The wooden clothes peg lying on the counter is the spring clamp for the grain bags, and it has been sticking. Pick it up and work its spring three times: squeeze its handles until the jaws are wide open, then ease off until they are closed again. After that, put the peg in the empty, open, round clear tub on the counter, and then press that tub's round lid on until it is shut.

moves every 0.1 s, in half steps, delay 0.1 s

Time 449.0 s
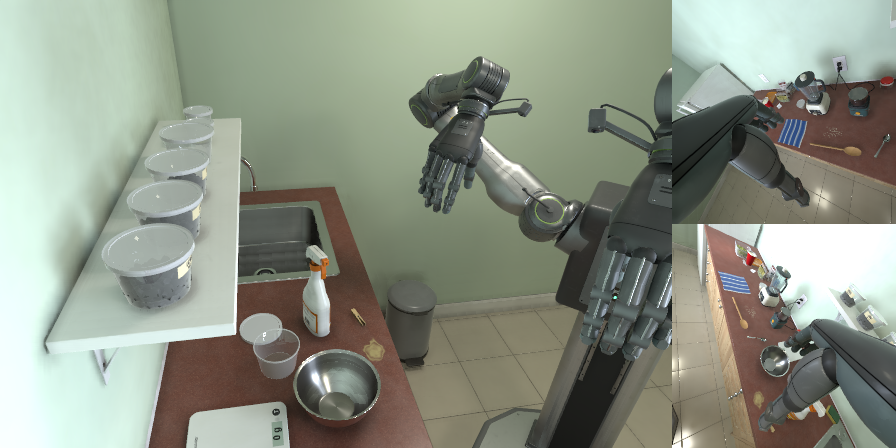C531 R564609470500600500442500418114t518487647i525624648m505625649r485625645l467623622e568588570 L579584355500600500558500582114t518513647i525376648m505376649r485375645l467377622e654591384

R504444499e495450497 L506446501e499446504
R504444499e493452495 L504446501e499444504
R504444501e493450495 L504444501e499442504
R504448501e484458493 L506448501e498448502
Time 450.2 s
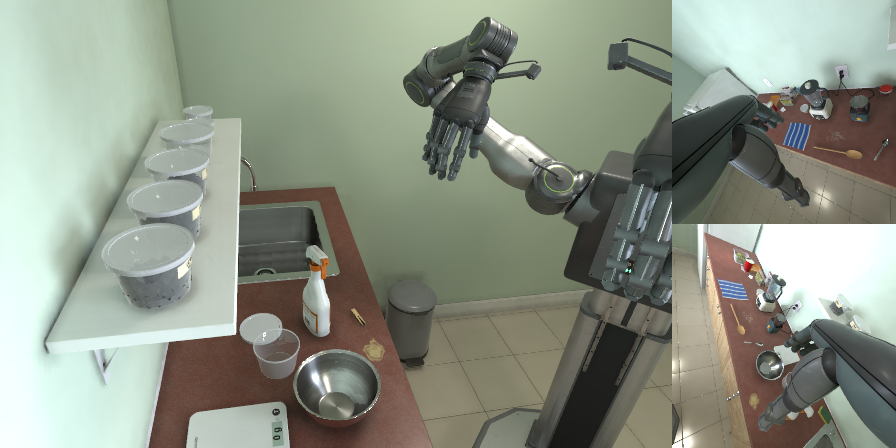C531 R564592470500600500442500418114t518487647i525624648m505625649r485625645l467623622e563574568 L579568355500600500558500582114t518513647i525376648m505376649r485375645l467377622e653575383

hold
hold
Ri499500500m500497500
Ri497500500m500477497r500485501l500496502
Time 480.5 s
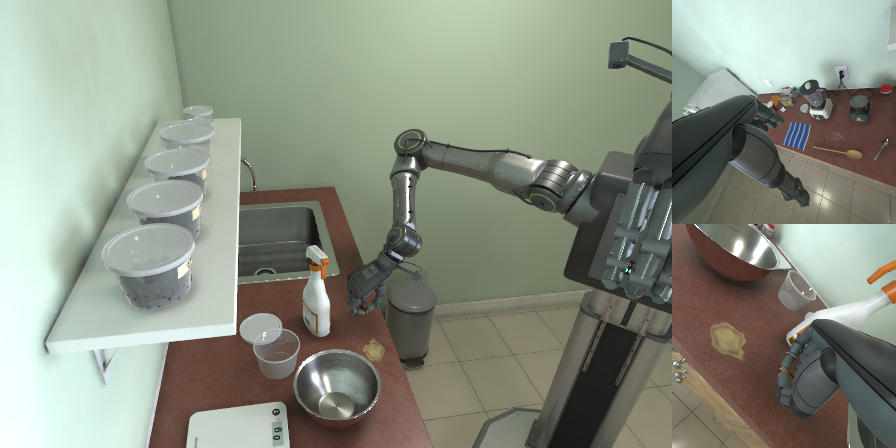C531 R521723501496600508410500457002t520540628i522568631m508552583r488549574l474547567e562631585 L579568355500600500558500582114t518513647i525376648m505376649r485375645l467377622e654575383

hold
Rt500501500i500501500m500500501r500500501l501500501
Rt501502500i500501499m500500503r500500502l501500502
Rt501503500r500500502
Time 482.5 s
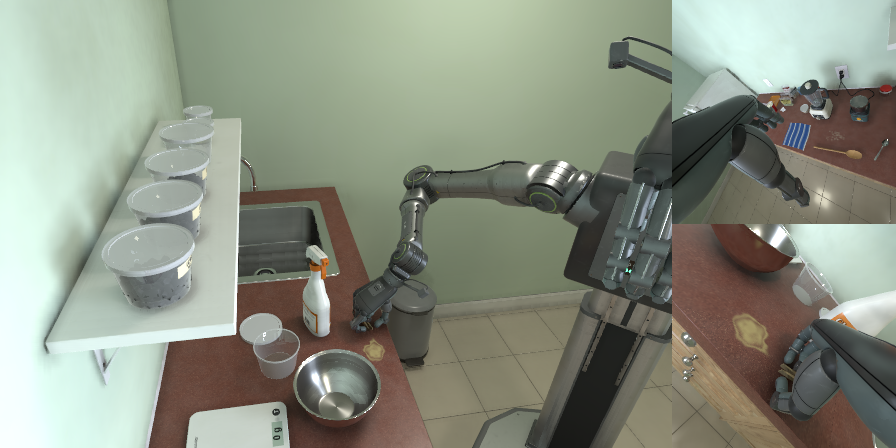C531 R526735497496600508410500457014t521533628i520578630m508552588r488548579l474547571e573662587 L579568355500600500558500582114t518513647i525376648m505376649r485375645l467377622e654575383

hold
Rt500503500i500497500
R502496502t500505500i501495500
hold
Ri501495500
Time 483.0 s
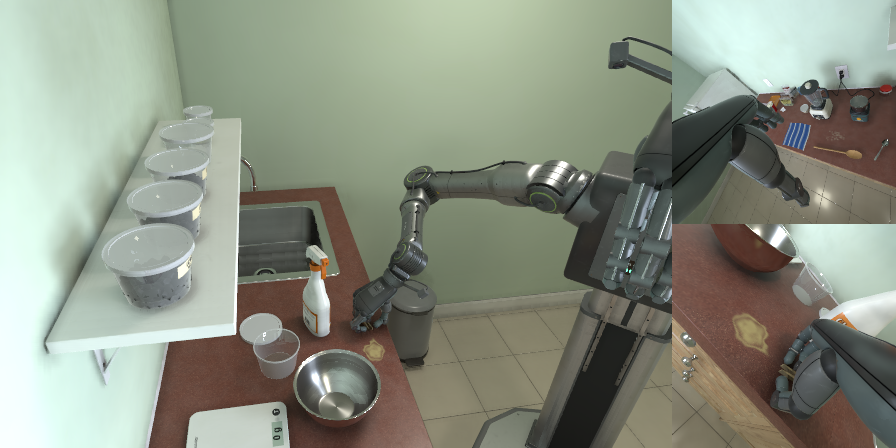C531 R526735497496600507410500457010t521536628i521576630m508552588r488548579l474547571e573662587 L579568355500600500558500582114t518513647i525376648m505376649r485375645l467377622e654575383

Ri500495500
Rt500501500i500495500
Rt500502500i500495500
Rt500503500i501495500
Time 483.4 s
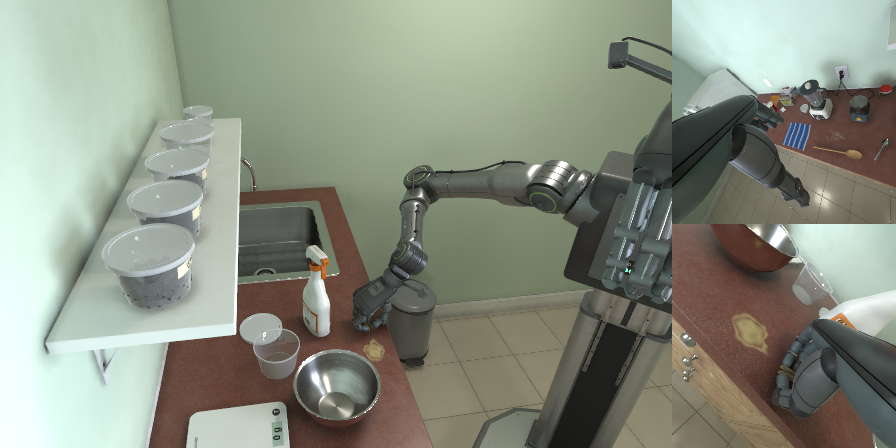C531 R526735497496600508410500457004t521539628i522569630m508552588r488548579l474547571e573662587 L579568355500600500558500582114t518513647i525376648m505376649r485375645l467377622e654575383

Rt500504500i501495500
Rt500501499i500499499
Ri500499498m500500498r500500498l501500498
Rm500500496r500500497l501500497
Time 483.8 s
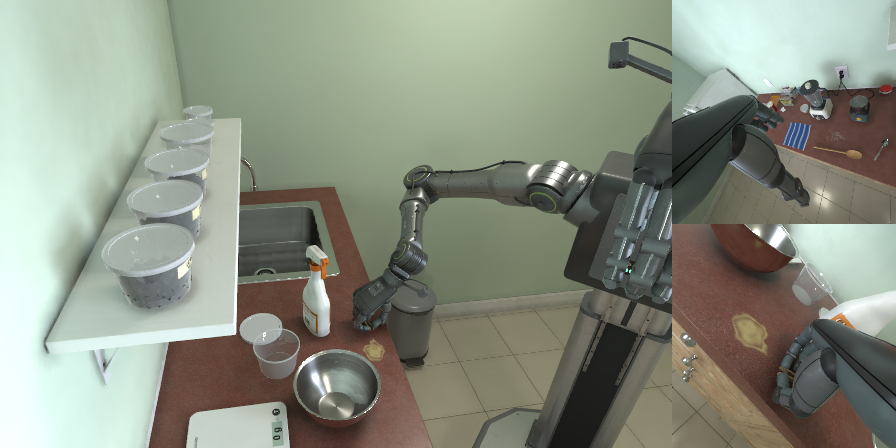C531 R526735497496600508410500457002t521540628i522567630m508552588r488548579l474547571e573662587 L579568355500600500558500582114t518513647i525376648m505376649r485375645l467377622e654575383

Rt500503499i500497499r500500497
Rm500500497r500501497l500501497
hold
hold
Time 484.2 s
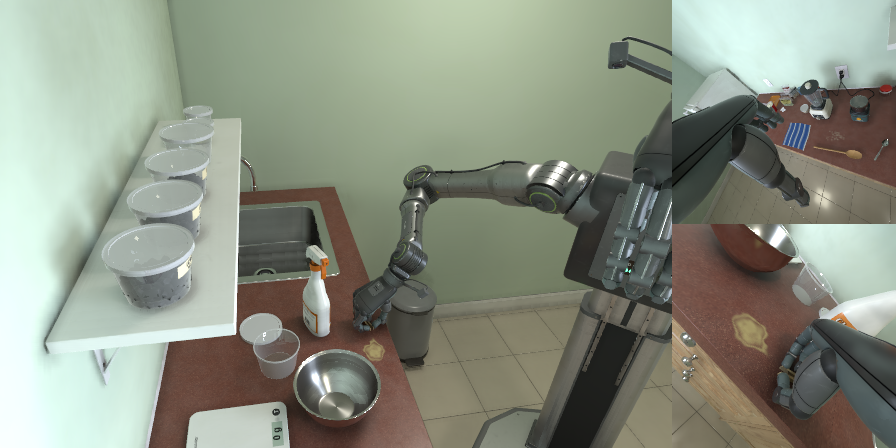C531 R526735497496600508410500457001t520540628i522567630m508552584r488548575l475547567e573662587 L579568355500600500558500582114t518513647i525376648m505376649r485375645l467377622e654575383

R502490500
R502482500
R502474500
R504470501
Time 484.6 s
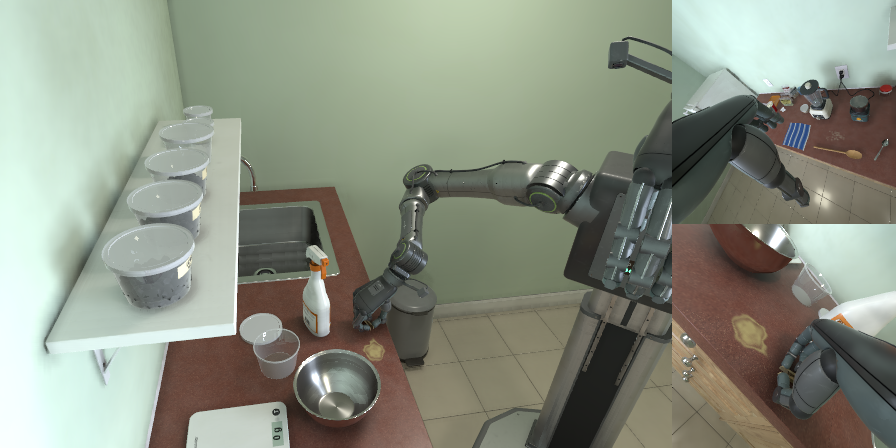C531 R526733497496600507410500457001t520540628i522567630m508552583r488548574l475548567e571659587 L579568355500600500558500582114t518513647i525376648m505376649r485375645l467377622e654575383

R504464501
R504458501
R502456502
R502460502
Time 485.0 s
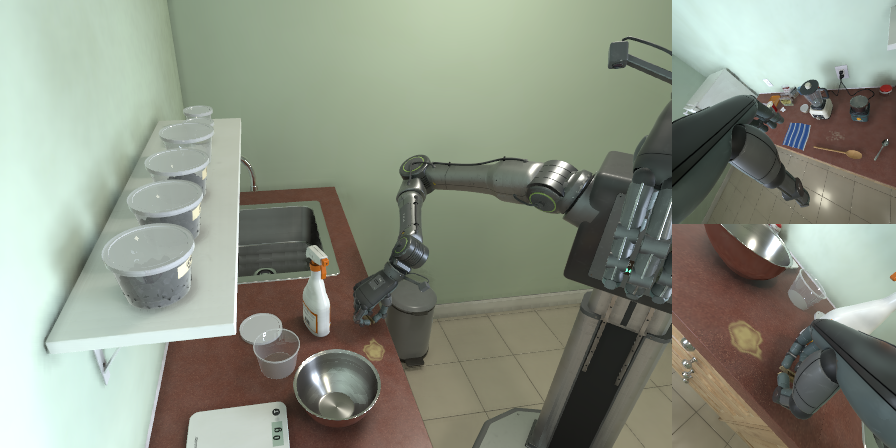C531 R526727497496600507410499457001t520540628i522567630m508552583r488548574l475548567e566648587 L579568355500600500558500582114t518513647i525376648m505376649r485375645l467377622e654575383

R502472500
hold
hold
hold
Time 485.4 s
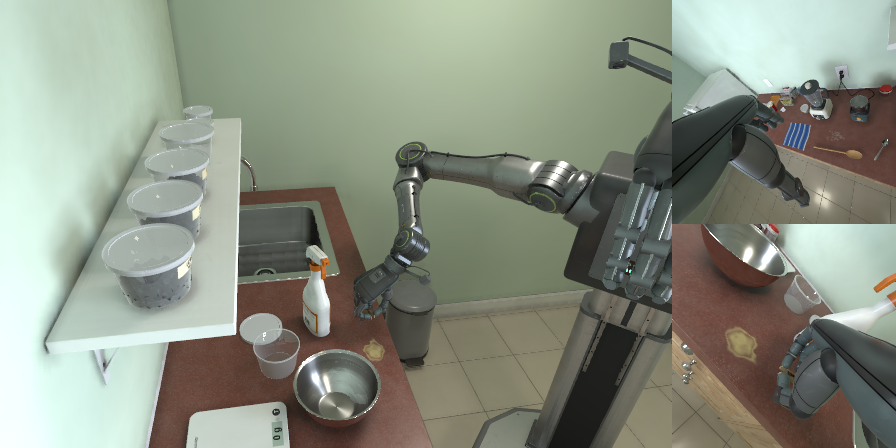C531 R526723497496600508410500457001t520540628i522567630m508552583r488548574l475548567e564641586 L579568355500600500558500582114t518513647i525376648m505376649r485375645l467377622e654575383

Rt501504498i501496498m500500499
Rt502510496i502491495r500500499
R504496501t502517492i503485491m500500497r500501497l500500498
Rt503519490i504483489m500500496l500501497
